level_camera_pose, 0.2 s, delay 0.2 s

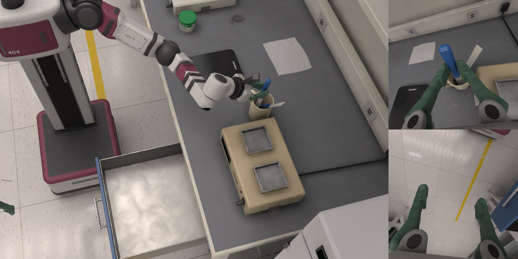R -578 1312 394, 0 100 0, 97 0 26, 100. L 279 1195 804, 79 53 31, 36 0 -93, 16. Camera 1530, 4 88 47, 100 -4 0
R355828349500600500597500526100 L570799451579553531536500407016

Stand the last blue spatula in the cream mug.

L569807451579553530536500407000
